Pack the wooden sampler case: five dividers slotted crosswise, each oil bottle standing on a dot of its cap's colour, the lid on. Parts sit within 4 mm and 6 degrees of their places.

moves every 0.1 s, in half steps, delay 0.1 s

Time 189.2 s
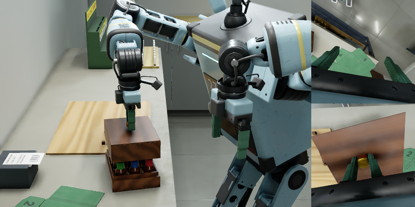C521 R483647573500600500521500402026e474571646 L546620489499600500536500407110e622551485

R500522500
R500532500
R500534500
R500530500
R500522500
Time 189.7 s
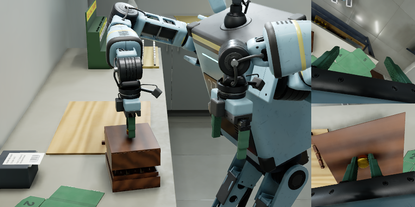C521 R483654573500600500521500402026e473575645 L546620489499600500536500407110e622551485

R500518500
R500518500
R500516500
R500514500e501502492
R500508500
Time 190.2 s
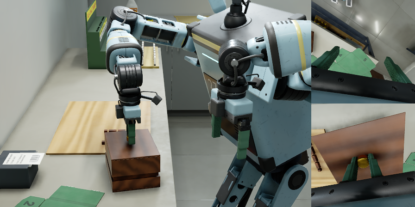C521 R483659573500600500521500402026e473578644 L546620489499600500536500407110e622551485

hold
hold
hold
R500506500
R500512500
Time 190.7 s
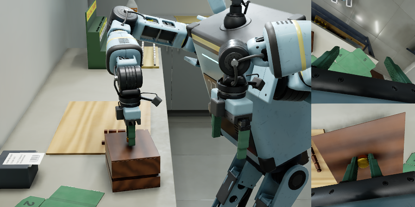C521 R483660573500600500521500402026e473578644 L546620489499600500536500407110e622551485

R500512500
R500510500
R500506500
R500502500
hold
hold
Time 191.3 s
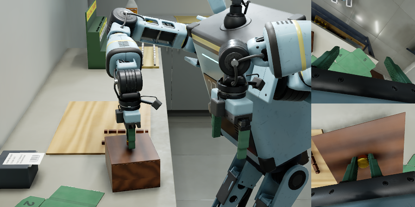C521 R483663573500600500521500402026e473579643 L546620489499600500536500407110e622551485

R500502500500500500520
hold
hold
hold
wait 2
R500486500
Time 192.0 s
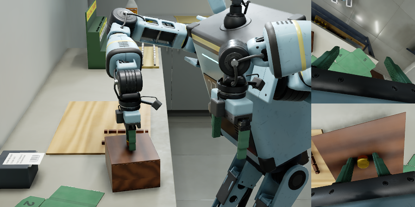C521 R483663573500600500521500402046e472580643 L546620489499600500536500407110e622551485

R500468500
R502444502
R506426503e510460513
R521418510e516446514
R542422515e516448516
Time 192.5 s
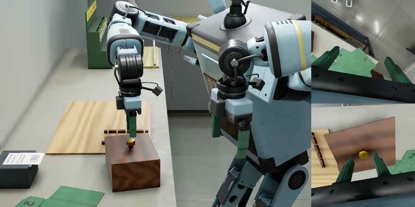C521 R484649573500600500521500402046e474574646 L546620489499600500536500407110e622551485

R557444521
R563470525
R551486520
R534494512
R517496506
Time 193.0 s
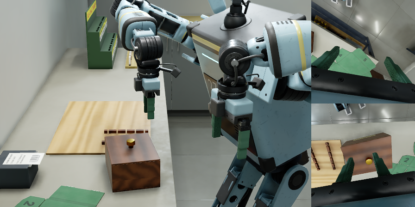C521 R498638579500600500521500402046e477564650 L546620489499600500536500407110e622551485

hold
hold
hold
hold
hold
